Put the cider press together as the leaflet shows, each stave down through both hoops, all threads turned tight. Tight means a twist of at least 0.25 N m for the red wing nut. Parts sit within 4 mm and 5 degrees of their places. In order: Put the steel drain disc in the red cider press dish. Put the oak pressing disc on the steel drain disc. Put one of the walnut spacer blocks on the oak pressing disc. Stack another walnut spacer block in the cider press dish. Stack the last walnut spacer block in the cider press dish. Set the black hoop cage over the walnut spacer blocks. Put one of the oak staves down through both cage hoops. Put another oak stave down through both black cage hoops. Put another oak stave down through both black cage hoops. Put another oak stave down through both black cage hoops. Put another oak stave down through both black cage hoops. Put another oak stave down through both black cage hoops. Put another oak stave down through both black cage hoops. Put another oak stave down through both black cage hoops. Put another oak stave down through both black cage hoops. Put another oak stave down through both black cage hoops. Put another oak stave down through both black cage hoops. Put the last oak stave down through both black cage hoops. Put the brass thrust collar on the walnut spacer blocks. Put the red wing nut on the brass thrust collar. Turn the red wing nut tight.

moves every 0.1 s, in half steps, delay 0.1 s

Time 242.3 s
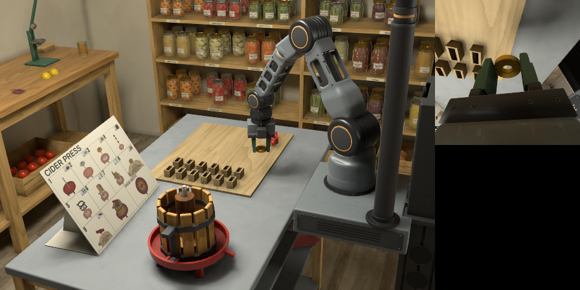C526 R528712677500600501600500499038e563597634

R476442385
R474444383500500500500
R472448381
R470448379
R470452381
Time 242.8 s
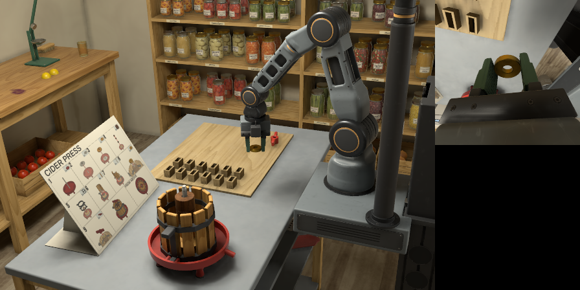C526 R521697647500600502600500499038e573587612

R468454379
R464458378
R462460378
R458460378
R456462378496500500500
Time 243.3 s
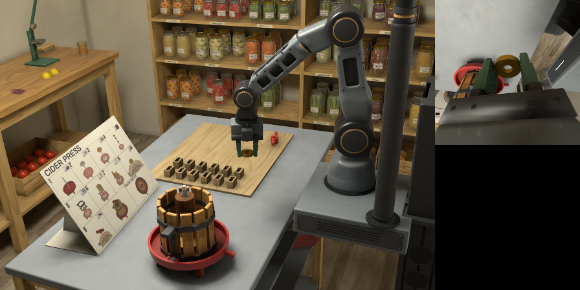C526 R512685616500600503600500499038e580585603

R452466378
R448470380
R442474383
R434478383
R427484389
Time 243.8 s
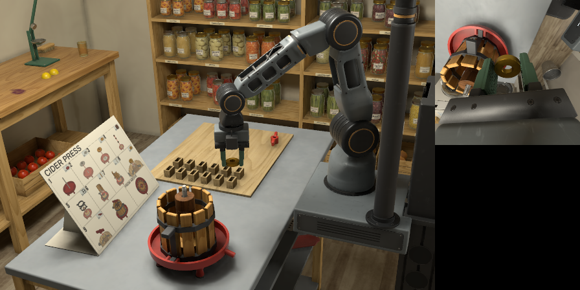C526 R500677585500600502600500499038e574586598

R417488398496498500500
R410500420
R407510442
R424514470
R447512489
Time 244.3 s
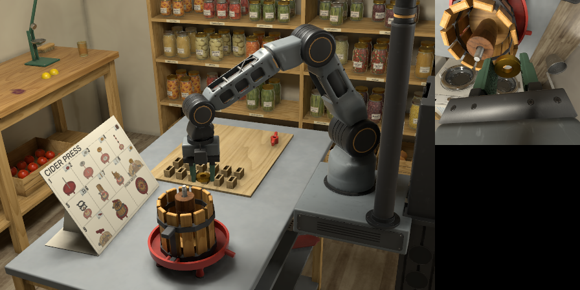C526 R479675563500600501600500500038e554595588

R474508499
hold
R498500500
hold
R498500502
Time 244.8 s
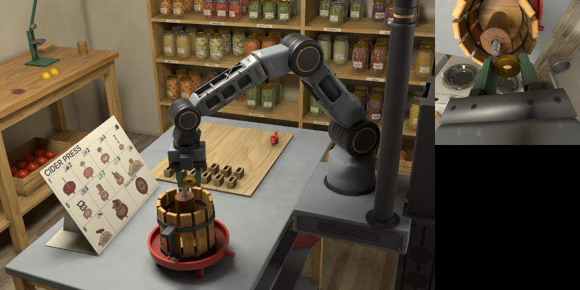C526 R472677561500600500600500500038e548598587

R494500506502500500500
R489500513
R483504517502500500500
R479508519504500500500
R485514515
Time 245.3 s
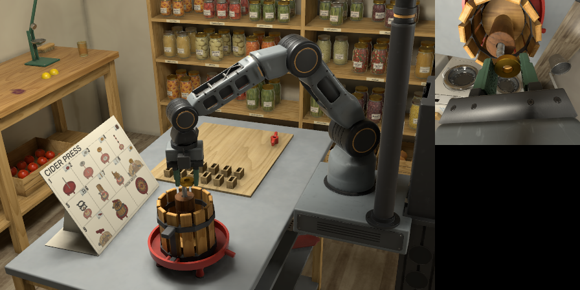C526 R470677563500600501600500499038e546599587

R492520508
R498526502
R500532500
R500534500
R500530500
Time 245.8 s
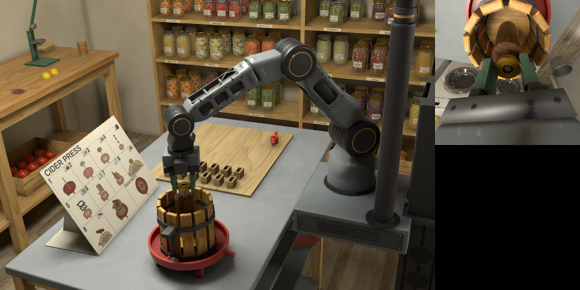C526 R468683565500600503600500500038e543602587

R500520500
R500510502
hold
hold
R500500500500502500516
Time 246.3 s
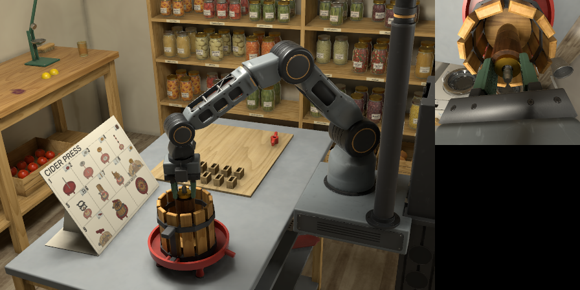C526 R468688565500600503600500500038e542603586

hold
R500500500500500500500
hold
hold
hold
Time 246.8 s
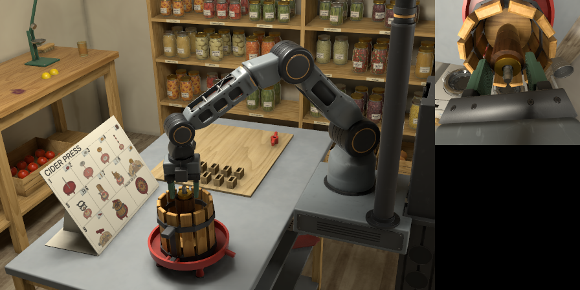C526 R468688565500600503600500499054e542603586

hold
R500490500
R500476502
R504450508
R511432519
R520424547
R534432574500502500497
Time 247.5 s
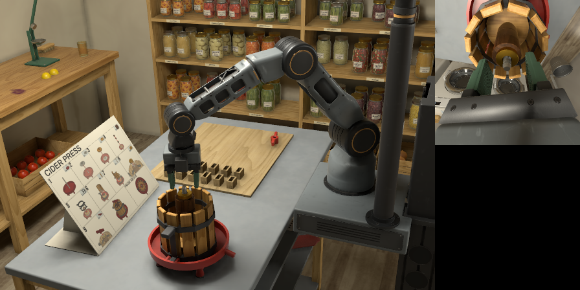C526 R468679567500600503600500499054e545600588

R543450600
R552468614502504500500
R554484620
R554494622502504498500
R554504624500504498500
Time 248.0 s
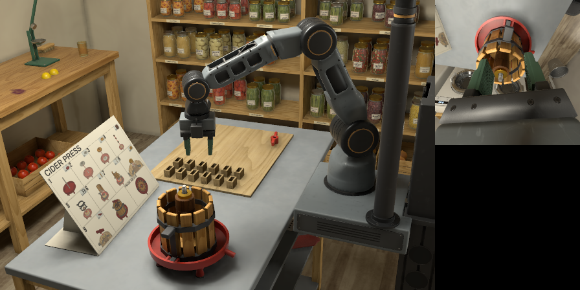C526 R480667592499600503600501497051e560590598

R554510624502506500500
R554514624502506500500
R554516624502506500500
R552520624502506498500
R552524620502506498500
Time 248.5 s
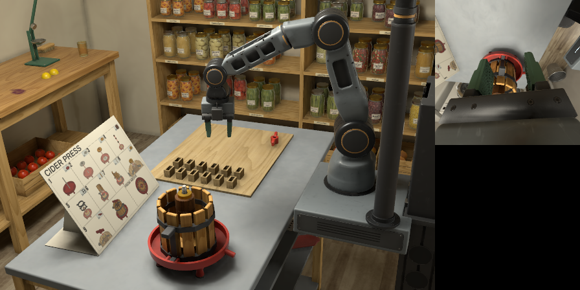C526 R494669623500600502600501492051e571587605

R554528622502506500500
R554530620502506500500
R552532622500506500500
R550534620500506500500
R552538620
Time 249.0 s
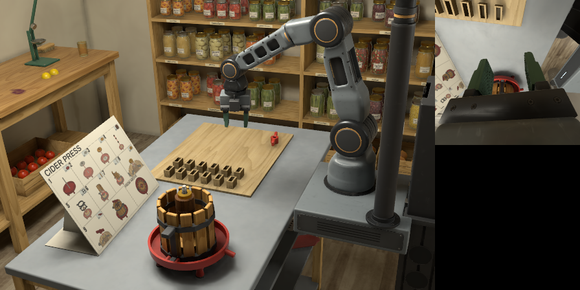C526 R508676654500600502599500487051e572587612

R554540620502506498500
R552544620502506498500
R552546618500506500500
R552548618500506500500
R550550616500506500500
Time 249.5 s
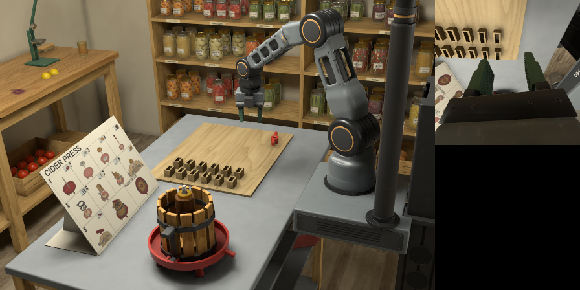C526 R521686684500600501598500482051e568592627

R550554616500504500500
R550556616500504500500
R549558612502506500500
R547562610502506500500
R545570608500504500500
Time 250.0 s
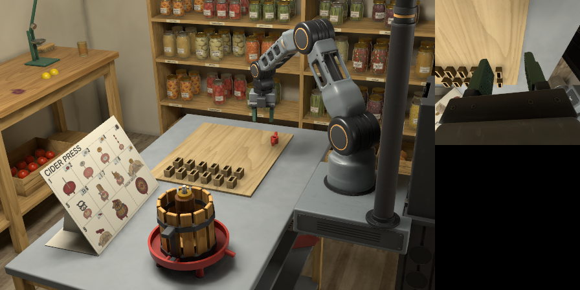C526 R535700713500600500597500478051e567604648

R543574602
R540580592500502500500
R536582580
R523568555502502500500
R512550531
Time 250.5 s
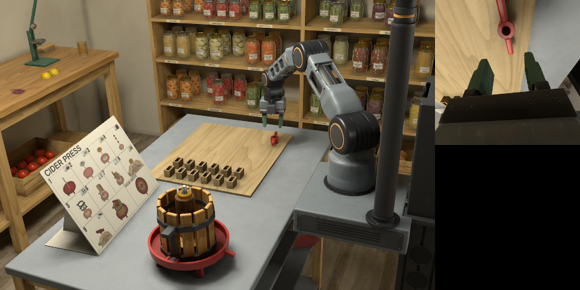C526 R546718737500600499597500475051e569626667

R505526514
hold
hold
hold
R498506500
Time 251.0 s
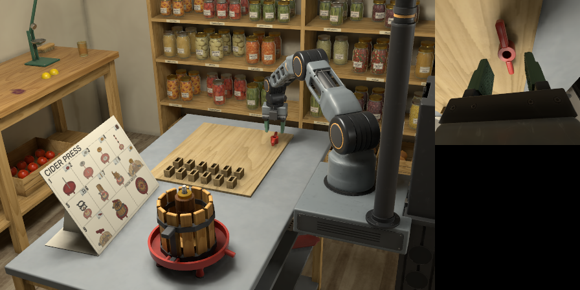C526 R547725741500600500597500475051e569633670

R498514500500498500500
R498528502
R500538502500498500500
R500544500
R500540500
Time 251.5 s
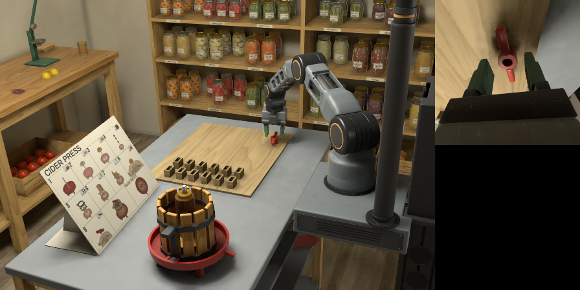C526 R547731741500600500597500476051e568636672

R500528500
R500516502500500500494
hold
R500502500
hold
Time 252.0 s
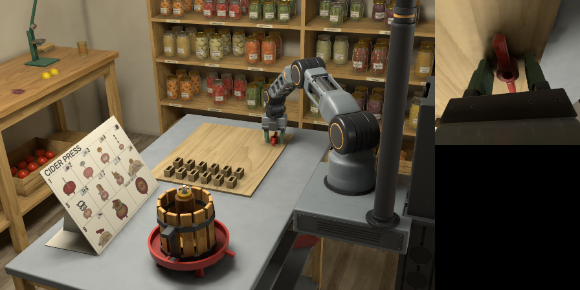C526 R547737742500600500597500476051e568641673

R500500498502500500494
R500500500502500500494
R498500500500500500494
R500500500500500500494
R500500500500500500494
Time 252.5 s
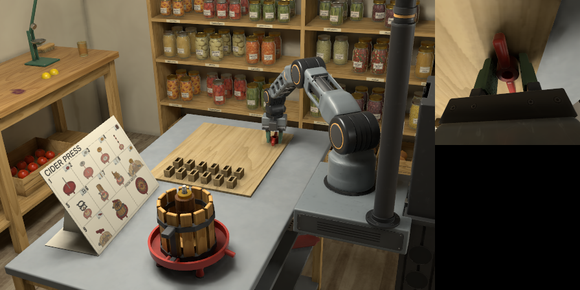C526 R547737741500600500597500476033e568640673

R500498500500500500494
hold
hold
R500496500500500500494
R500490500
R500476498
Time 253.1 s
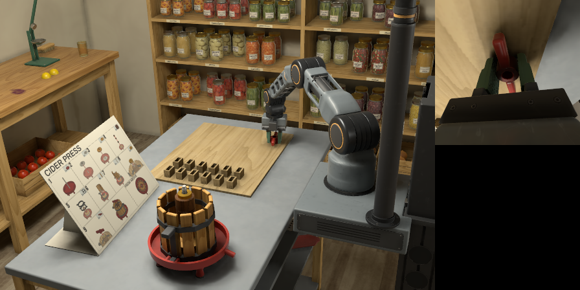C526 R547737741500600500597500476032e568640673

R494452490
R485430477
R470414453
R459410432
R446416417498498500500
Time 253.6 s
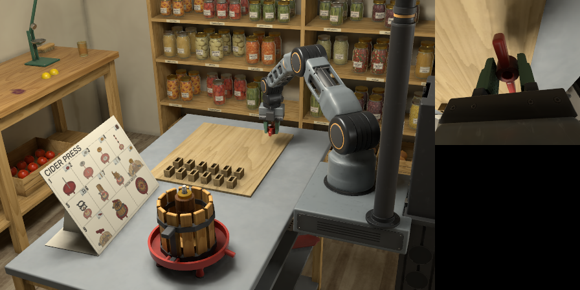C526 R543721735500600501597500476032e567628668

R442426409
R437434403
R435438399
R433440397498498500500
R433444397
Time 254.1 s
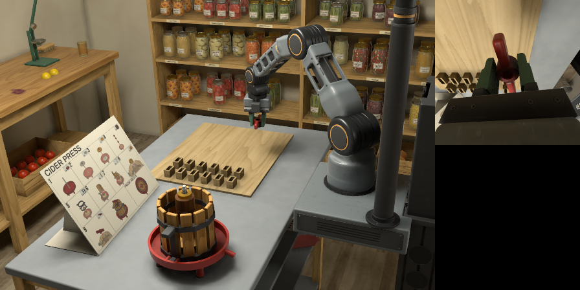C526 R527703711500600501597500477032e563608650

R433448395
R433450393496500500500
R433452393
R431454393498498500500
R433456393498498500500
